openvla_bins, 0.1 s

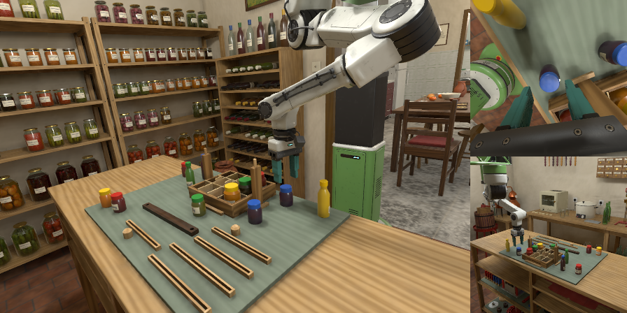R 161 62 834, 9 95 29, -88 21 -43, 54. Base. Camera 430, -9 -95 -29

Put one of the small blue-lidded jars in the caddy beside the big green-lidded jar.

128 135 130 128 129 127 145 128 128 128
